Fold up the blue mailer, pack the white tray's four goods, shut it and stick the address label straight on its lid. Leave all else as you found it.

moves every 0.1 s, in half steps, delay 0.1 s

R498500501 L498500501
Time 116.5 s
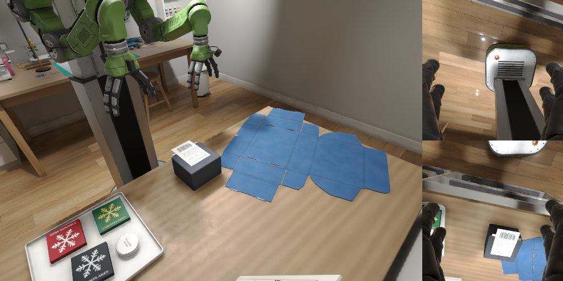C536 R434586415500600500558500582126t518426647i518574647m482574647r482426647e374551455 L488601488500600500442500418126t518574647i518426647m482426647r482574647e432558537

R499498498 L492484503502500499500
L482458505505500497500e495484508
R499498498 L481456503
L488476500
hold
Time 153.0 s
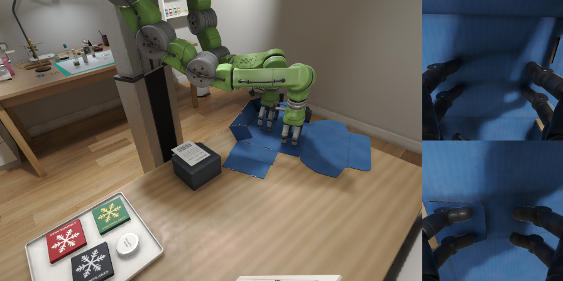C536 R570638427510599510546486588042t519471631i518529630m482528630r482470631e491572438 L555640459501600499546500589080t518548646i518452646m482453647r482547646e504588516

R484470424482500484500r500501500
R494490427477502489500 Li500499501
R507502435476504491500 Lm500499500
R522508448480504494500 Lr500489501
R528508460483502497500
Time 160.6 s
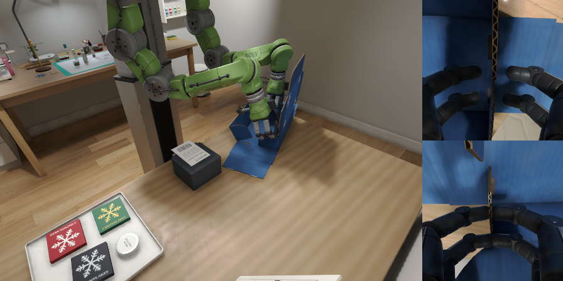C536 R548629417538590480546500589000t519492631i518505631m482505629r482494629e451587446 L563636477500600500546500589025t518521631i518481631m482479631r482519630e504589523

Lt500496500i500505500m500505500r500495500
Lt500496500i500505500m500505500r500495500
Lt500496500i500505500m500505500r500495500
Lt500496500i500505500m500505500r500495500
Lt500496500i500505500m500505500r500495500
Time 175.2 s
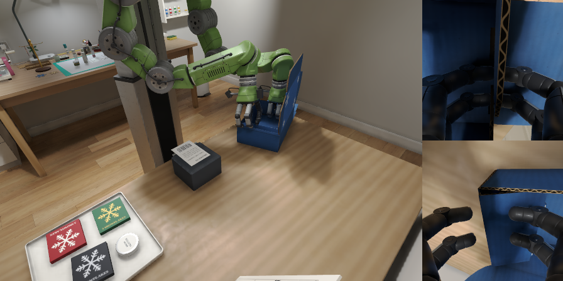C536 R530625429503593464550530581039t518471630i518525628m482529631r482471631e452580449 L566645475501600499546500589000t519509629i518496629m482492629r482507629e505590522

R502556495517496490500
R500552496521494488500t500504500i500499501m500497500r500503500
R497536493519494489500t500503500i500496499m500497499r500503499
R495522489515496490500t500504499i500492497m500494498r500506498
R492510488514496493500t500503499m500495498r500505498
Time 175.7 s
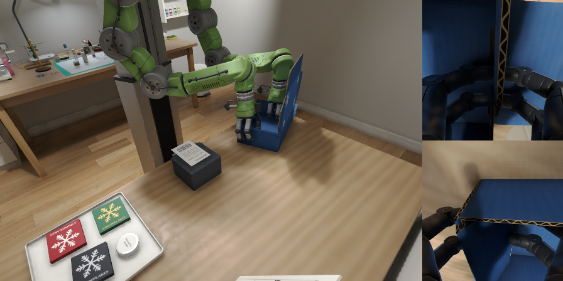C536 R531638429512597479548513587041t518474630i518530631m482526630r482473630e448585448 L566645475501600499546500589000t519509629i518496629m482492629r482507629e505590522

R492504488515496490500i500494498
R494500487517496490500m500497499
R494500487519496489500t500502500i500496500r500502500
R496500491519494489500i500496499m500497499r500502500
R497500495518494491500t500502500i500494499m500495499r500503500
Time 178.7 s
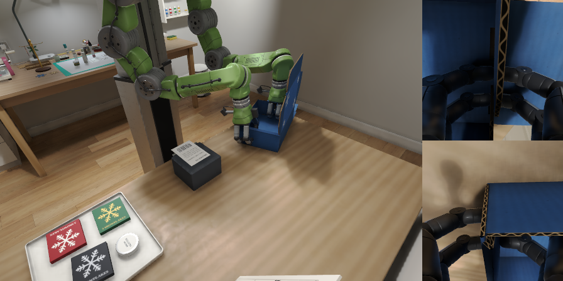C536 R529640427518598489547501588012t518488626i518516627m482515627r482488626e443586448 L566645475501600499545500589000t519509629i518496629m482492629r482507629e505590522

Ri500485492r500515490
Rt500507496m500484490
Ri500485491r500516489
Rt500507496m500483490
hold
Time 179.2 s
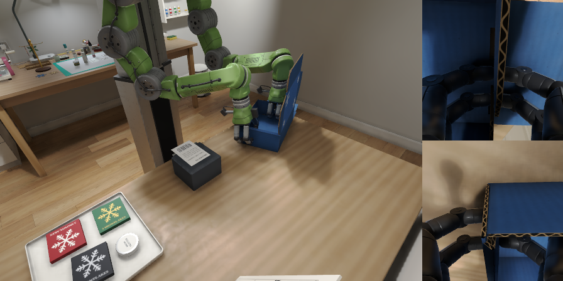C536 R529640427518598489547501588010t518489626i518515627m482514627r482488626e443586448 L566645475501600499546500589000t519509629i518496629m482492629r482507629e504590522

Rt500505497i500487493m500485491r500514491 Lt500496499i500507497m500508497r500492497
Rt500502499i500492496m500490495r500509495 L494512505t500498500i500503499m500503499r500496499
R501502497500500500500t500499500i500496498m500494497r500506496 L494506505t500501500i500500501m500500501r500500501
R500502496502498499500i500498499m500496498r500504497 L493498503i500499500m500499500r500501500
Rt500498501i500501500m500498499r500502498 L493490503t500502500i500498500m500498500r500502500
R497502499t500498501i500502501m500499500r500501499 L496482502t500502499i500498499m500498499r500503499
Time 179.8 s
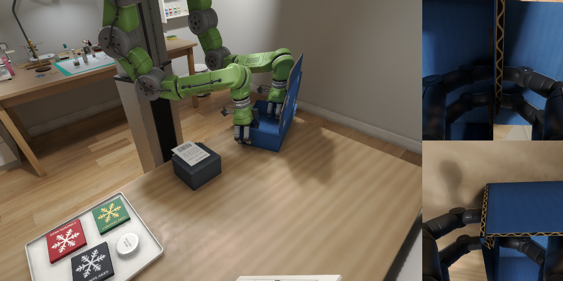C536 R530640427518598490546501589011t518487626i518514627m482514628r482488626e443586448 L565645476500600500546500589001t519511629i518494630m482491630r482508630e504590522

Rt500498501i500503502m500500501 L498472501t500505500i500494500m500494500r500507500
Rt500504500i500493498m500492498r500505500 L498454501t500510502i500487501m500489501r500511501
Rt500505501r500505501 L498434501t500507501i500487501r500510501
Rt500504501i500494498m500493498 L498418496t500504501i500491501
R498502501t500502500 L495410489t500493501i500503501m500502501r500498501
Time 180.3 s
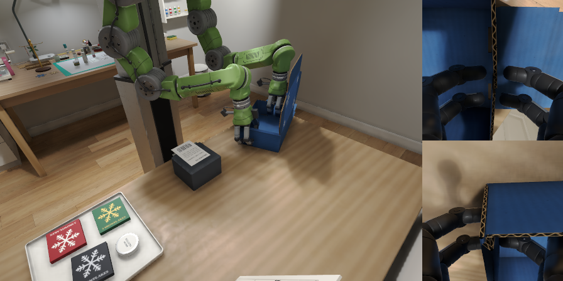C536 R530640427519598490546500589011t518487627i518514628m482514628r482488626e443586448 L565637476500600499546500589018t519519630i518485630m482483630r482516630e505589522

L491428467496506500500t500491500i500504500m500505500
Ri500497499r500504499e502502499 L486452442487514500500t500493500i500505500m500505500r500495500e510478480
Re500496500 L480476421480520500500t500496500i500505500m500505500r500495500
L476488407478520500500t500498500i500505500m500505500r500495500
Rm500495498 L475494401478522500500t500498500i500505500m500505500r500495500
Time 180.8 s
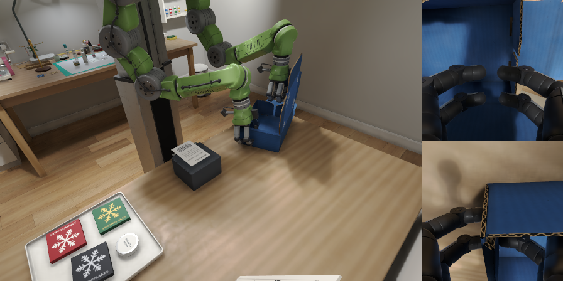C536 R530640426519598490546500589010t518488628i518514629m482513629r482488627e443586448 L563619467500600493551505586011t519512631i518485631m482485630r482516631e508584517

L474496399475522499500t500497500i500505500m500505500r500495500
Rr500504498 L473498400475520499500t500497500i500505500m500505500r500495500
L469498402478518500500t500496500i500505500m500505500r500495500
L463500403484512499500t500496500i500504500m500505500r500495500
L457506405t500499499i500502499m500502499r500498499
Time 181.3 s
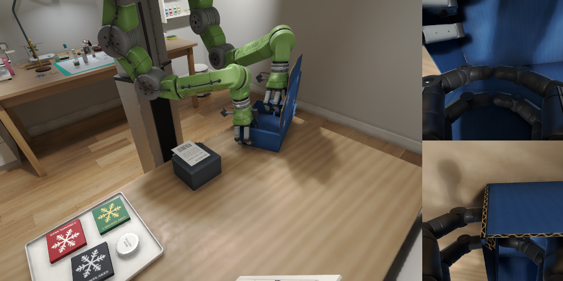C536 R530640426519598490546500589010t518488628i518514629m482513629r482488627e443586448 L556618438497596473567522571000t519508631i518493631m482493631r482508631e509584509

L459514418t500498498i500505498m500504498r500496498
L464520433i500505497r500496497
L476528458m500504498
R498504501 L488530479i500504498r500496498
L496530495
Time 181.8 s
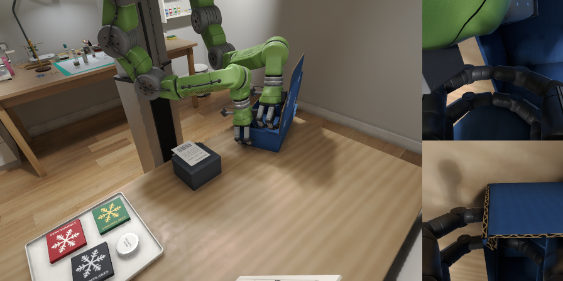C536 R530640426519598490546500589009t518488628i518514629m482513629r482489627e443586448 L547622419497595470569523569000t519507631i518494631m482494631r482506631e508581500

Ri500498499 L500526500
R499506503 L502536504i500502500
L500544504t500496499i500505500m500506497r500494497
Rt500504499i500495498m500496499r500507498 L500542504
Ri500496499 L500538504
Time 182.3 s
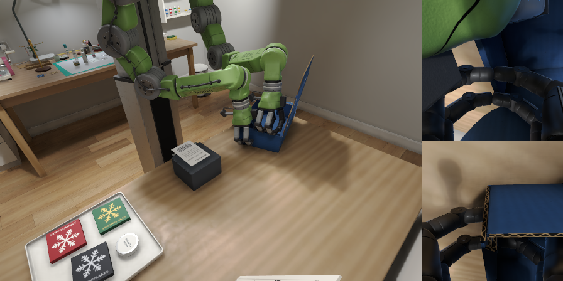C536 R529640426519598490546501589008t518488628i518512628m482511628r482488627e443586448 L546626417497595469569524568000t519506628i518494626m482494631r482506630e508581500

hold
hold
Rt500503499
Rm500496498
R503502501
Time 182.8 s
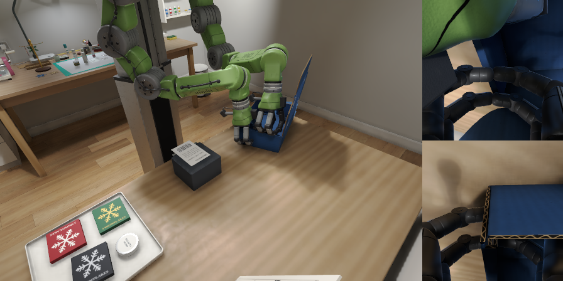C536 R529640426519598490546500589006t518489628i518511628m482511629r482489627e443586448 L546627417497595469569525568000t519506628i518494626m482494631r482506630e508581500

Lt500496500i500507502m500507496r500493497
L500532504i500508501
R503504501 L501504506t500501501i500503503m500502498r500498498
L504470509t500512504i500490505m500489500r500511501
R502504499498500501500 L515456526t500521502i500479504m500479501r500521501
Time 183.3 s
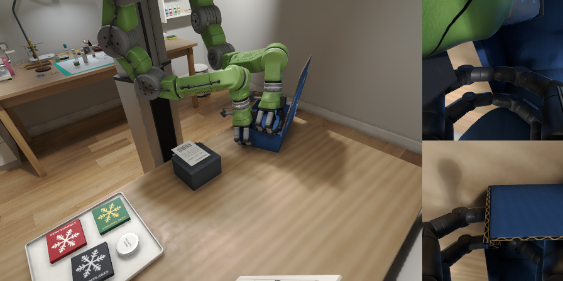C536 R529641426519598490546500589006t518490628i518511629m482511629r482490627e443586448 L546626418497595470569524568000t519506629i518494627m482494630r482506630e508581500

R500504500 L529456553t500520502i500478502m500478501r500521501
R498506501496502502500 L535476579t500512500i500485500
L539486588
R498508501497500504500 L537496593507494501500
L534502595516486501500
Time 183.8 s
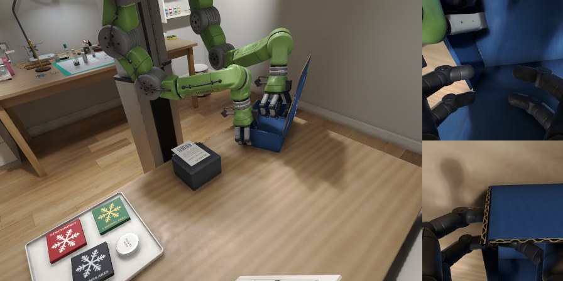C536 R530641426518598488547502588006t518490628i518512628m482512629r482490627e443586448 L555618434497595469569524569042t519529632i518471631m482471631r482528631e509583508

R497508499 L528504595522482500500t500500499
L526504596523482502500
L524504597523480502500
L524504597525480501500
L524506597525480501500
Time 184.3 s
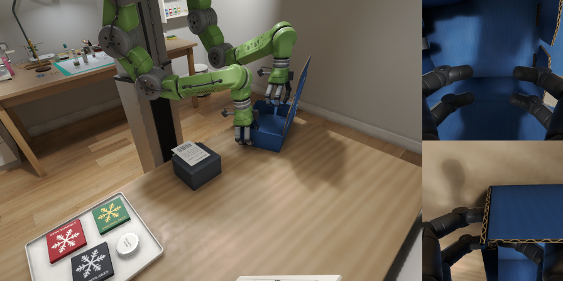C536 R530641426517598488546503589006t518490628i518512628m482512629r482490627e444586448 L562619459500599486556511582043t519529631i518471631m482471631r482529631e508585515

L522506594523480502500
L516502566516486501500
L507500530509494500500
hold
hold
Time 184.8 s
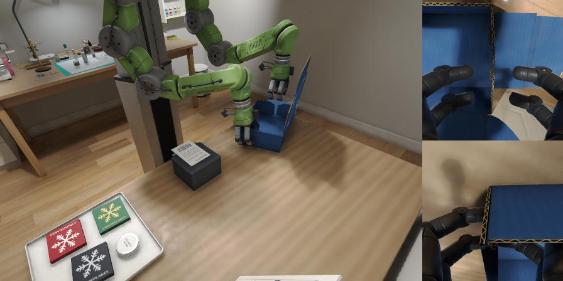C536 R530641426517598487546503589006t518490628i518512628m482512629r482490627e444586448 L566620476500600500546501589043t519529631i518471631m482471631r482529631e508583520

L496522502500498500500
L495542504500496500500
L498552505500496500500
L499550503
L497550499
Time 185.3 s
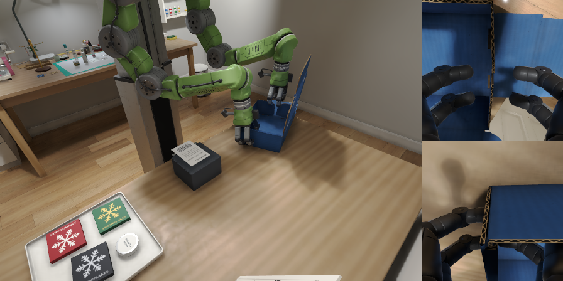C536 R530641426517598487546503589006t518490628i518512628m482512629r482490627e444586448 L566629477499600500544500590043t519529631i518471631m482471631r482529631e507586521

L496544497
L496526497
L497510499
L500500500
Lt500497500i500503500m500503500r500497500
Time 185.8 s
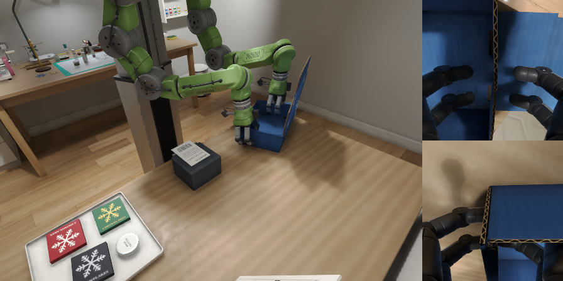C536 R530641426517598488546503589006t518490628i518512628m482512629r482490627e444586448 L565636476499600500544500590043t519529631i518471631m482471631r482529631e505588522

Lt500494500i500505500m500505500r500495500
Lt500495500i500505500m500505500r500495500
Ri500497499m500494498r500506497 Lt500497500i500505500m500505500r500495500
Lt500498500i500505500m500505500r500495500
Li500505500m500505500r500495500
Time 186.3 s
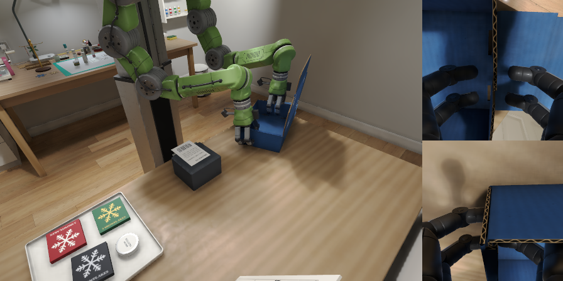C536 R530641426517598488546503589006t518490628i518512628m482512629r482490627e444586448 L565636476500600500544500590032t519524631i518476630m482476631r482524631e505588522

Lt500497500i500505500m500505500r500495500
Lt500497500i500505500m500505500r500495500
Lt500496500i500505500m500505500r500495500
Lt500496500i500505500m500505500r500495500
Lt500496500i500505500m500505500r500495500
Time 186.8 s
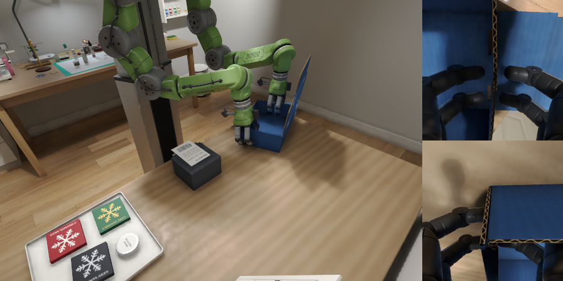C536 R530641426517598488546503589006t518490628i518512628m482512629r482490627e444586448 L565636476500600500544500590019t519519631i518484630m482484631r482515631e505588522

Lt500496500i500505500m500505500r500495500
Lt500496500i500505500m500505500r500495500
Lt500496500i500505500m500506500r500495500
Lt500495500i500505500m500506500r500495500
Lt500495500i500505500m500505500r500495500
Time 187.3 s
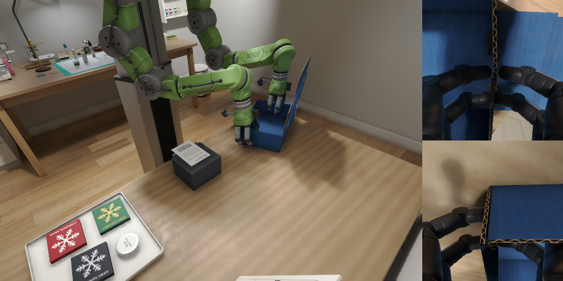C536 R530641426517598488546503589006t518490628i518512628m482512629r482490627e444586448 L565636476500600500544500590006t519513631i518491631m482491631r482509631e505588522

Lt500495500m500500499r500500499
Lt500500499i500502499m500503498r500497498
Lt500498497i500505496m500508495r500493495
Lt500495495i500509493m500512493r500489493
L498500501t500494496i500509494m500512493r500488493
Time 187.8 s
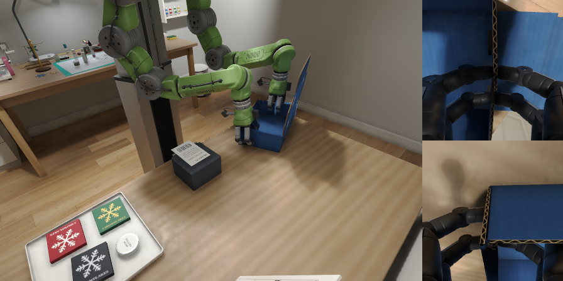C536 R530641426517598488546503589006t518490628i518512628m482512629r482490627e444586448 L565636476499600500544500590000t519510631i518494630m482493631r482508631e505588522

L499510498
L499522498
L500530500r500489494
L500538500t500495498i500508496m500511494
L498542501
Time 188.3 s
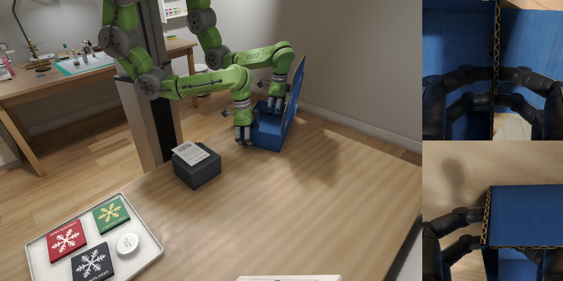C536 R530641426518598487546503589006t518490628i518512628m482512629r482490627e444586448 L565638476500600499544500590000t519509629i518495629m482493630r482507630e505588522

L499544503
L499544503
L497540504
L497532504
hold
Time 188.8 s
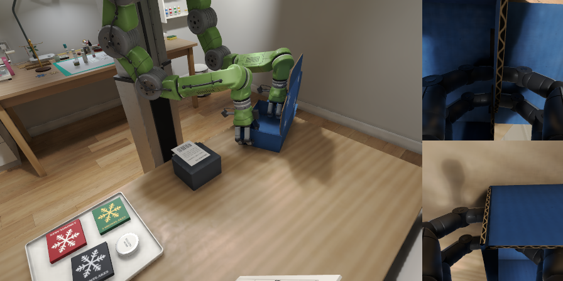C536 R530641426517598488546503589006t518490628i518512628m482512629r482490627e444586448 L566644475501600499544501590000t519509629i518495629m482493629r482508629e505589522

hold
Rt500503499i500495499m500492497r500508496 L495516504t500496498i500507497m500509496r500491496
Rt500507496i500489495m500486492r500514491 L495508504t500499499i500503499m500503499r500497499
Rt500509495i500486493m500483490r500516489 L495500504t500501500i500499500m500499500r500501500
L495492503t500501500
L496484502t500502500i500498500m500498500r500502500
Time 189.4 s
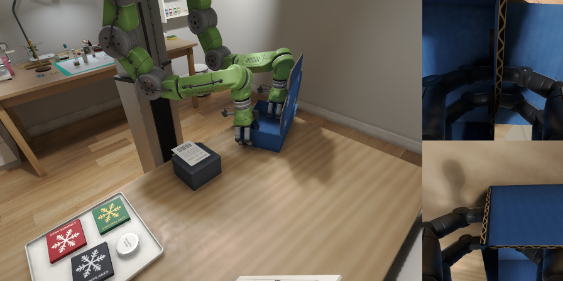C536 R530641426517598488546503589005t518491627i518512628m482512628r482490626e444586448 L566644475500600499544501590000t519510629i518494629m482493630r482508630e505589522

R497508499i500486493 L498470501t500502500i500498500m500498500r500502500
R500512500495500503500 L498450501t500506501i500493500m500493500r500507500
R504514498489500505500 L498430501t500511501i500486501m500487500r500512500
R504514498491500504500 L501416502t500516501i500482501m500483500r500516500
Ri500485491r500515493 L507414510i500484501m500486501r500514501
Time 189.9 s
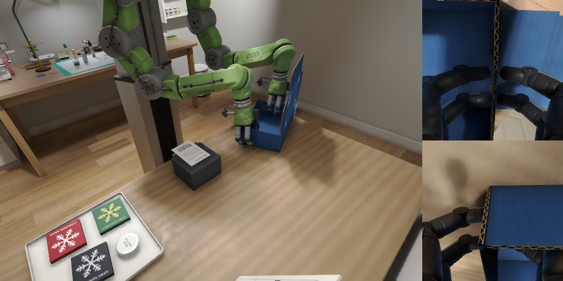C536 R530641426516598486546505589005t518491627i518512628m482512628r482490626e445586448 L565636476500600500544500590010t519515630i518489629m482488630r482513630e505588521

L516434530490500507500
L525464552479500512500
L533500570477500513500
L539528577483500510500m500499500
L539550577488500508500
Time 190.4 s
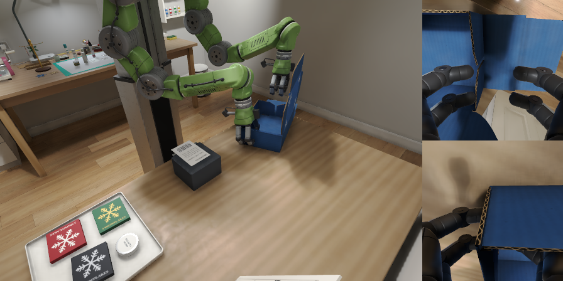C536 R530641426516597483546508589005t518491627i518512628m482512628r482490626e445586448 L569621485494599488544514589043t519530630i518471630m482472631r482529631e509585525

L538562575493500503500
L537570573496500502500
L534566566498498501500
L522542541497498499500
L510516515
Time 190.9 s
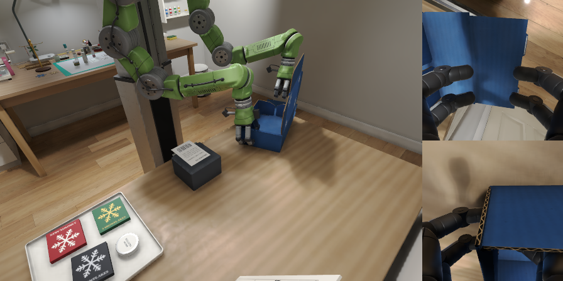C536 R530641426516597483546508589005t518490627i518512628m482511628r482490627e445586448 L579636504489597480543523587043t519530630i518471630m482471631r482529631e511588531

L501502502
L499500498502500499500
L499504498500500500500
L503526501487500506500
L504546503475500512500
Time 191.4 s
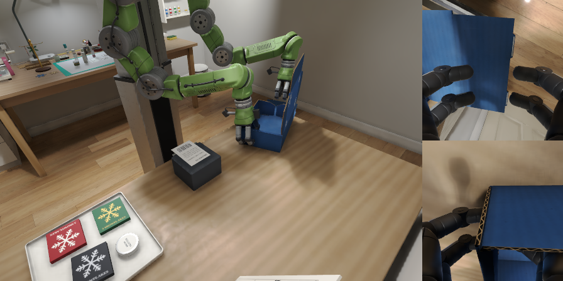C536 R530641426516597483546508589005t518490627i518512628m482511628r482490627e445586448 L580638507490597479543523587043t519530630i518471630m482471631r482529631e511588532

L498540492475500512500
L489520477484500508500
L483500468
L484486466
L483478464504500498500
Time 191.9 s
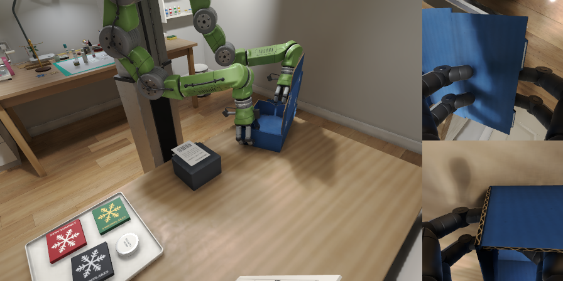C536 R530641426516597483546508589005t518490627i518511628m482511628r482490627e445586448 L578645503482592464541540582043t519530630i518471630m482471631r482529631e513588533

L482472462507500497500
L482466462
L482462462500500500500
L483460464
L483456464t500499500r500499499
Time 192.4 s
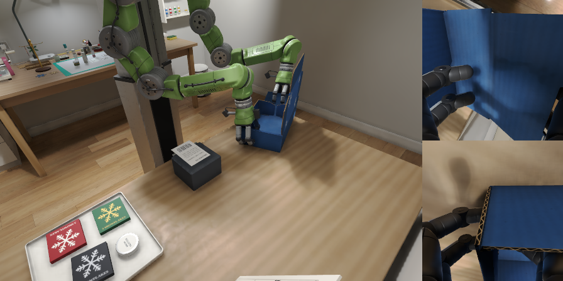C536 R530641426516597483546508589005t518490627i518511628m482511628r482490627e445586448 L574637494484593467541536584043t519530630i518471630m482471631r482530631e509589531

L480456458501500502500t500498500i500502499m500503499r500498499
L477460456504500500500t500493499i500510497m500511497r500489497
L478464453509500496500t500488497i500517493m500517493r500482494
L477466451513500494500t500489496i500516493m500516492r500482493
L476472449516500492500t500493498i500508498m500508498r500490497
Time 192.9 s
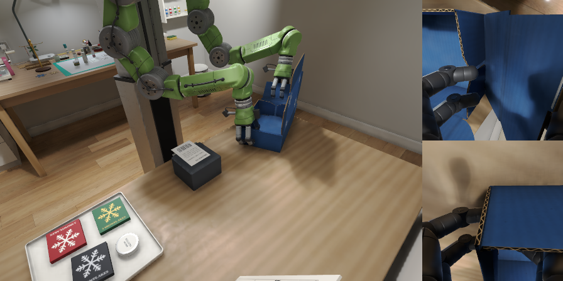C536 R530641426516597483546508589005t518490627i518511628m482511628r482490627e445586448 L569627485485594469541534585036t519528630i518476629m482477629r482527630e509588528

L475478448518500491500t500507503i500485506m500485506r500512504
L474486446518500491500i500483507r500517506
L473494444518500491500t500508502r500517504
L473502444516500492500t500503501
L473510444514500493500t500501501r500500499
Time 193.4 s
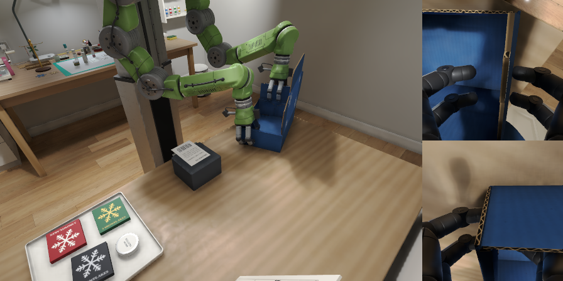C536 R530641426516597483546508588005t518490627i518511628m482511628r482490627e445586448 L563621472493598484543517589038t519528631i518474630m482475630r482529631e508586521

L473518444513500494500t500495500r500495499
L476518449509500496500t500491498
L497488493502500499500t500493498
L519450540496500502500
L533434569500500500500
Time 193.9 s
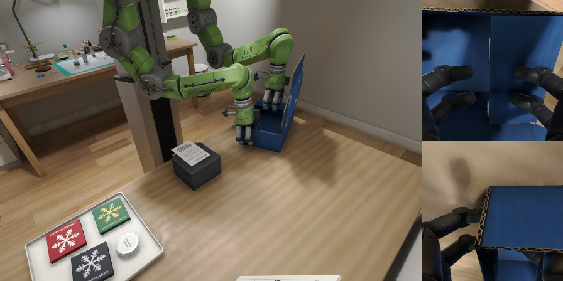C536 R530641426516597483546508589005t518490627i518512628m482511628r482490627e445586448 L558622461498600497544504590042t519529631i518471631m482471631r482530631e507584515

L536438576509500496500
L537452582514500493500
L538468588515500490500
L540482594513500490500t500502501
L540488598515500489500
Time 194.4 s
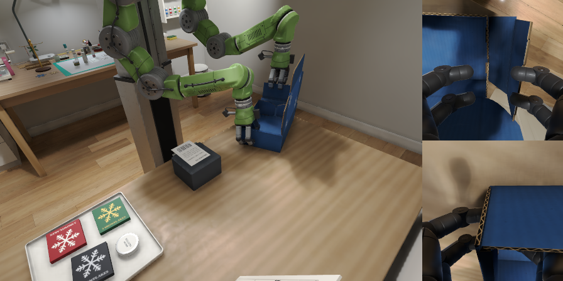C536 R530641426516597483546508588005t518490627i518511628m482511628r482490627e445586448 L567609481503600503544496590040t519527630i518471631m482471631r482529631e507575521

L538496599514500487500
L536504598515498484500
L531516598515498484500
L528520591515498484500
L517514558
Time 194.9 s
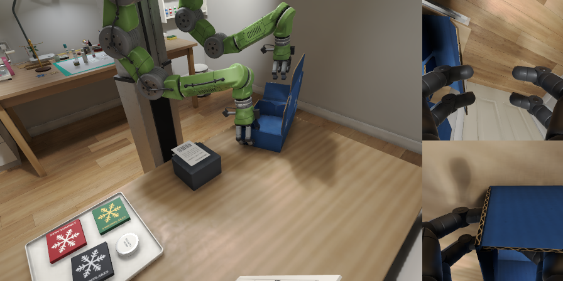C536 R530641426516597483546508588005t518490627i518511628m482511628r482490627e445586448 L576608506515598513542482589042t519529631i518471631m482471631r482529631e504577528

L507506523505500496500
hold
hold
L495536513498500490500
L488568526492502484500
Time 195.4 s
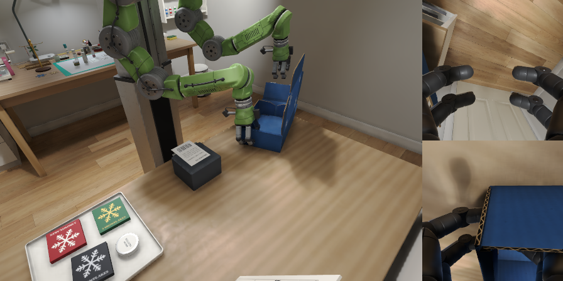C536 R530641426516597483546508588005t518490627i518511628m482511628r482490627e445586448 L578610514519597517541476588042t519529631i518471631m482471631r482529631e502580530

L481562511493500486500
L478534486498500490500
L473510462503500492500
L471494447
L470486441
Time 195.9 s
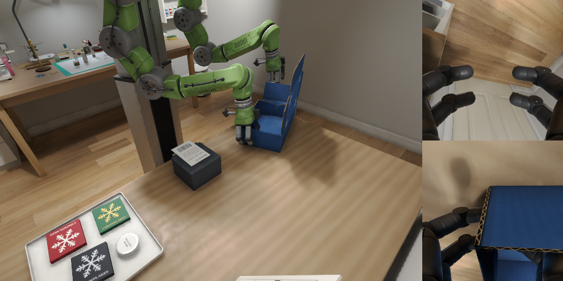C536 R530641426516597483546508588005t518490627i518511628m482511628r482490627e445586448 L574621513529594515538474589042t519529631i518471631m482471631r482529631e490587534

L472484440500500500500
L472486440
L472492440
L472500440
L474506440
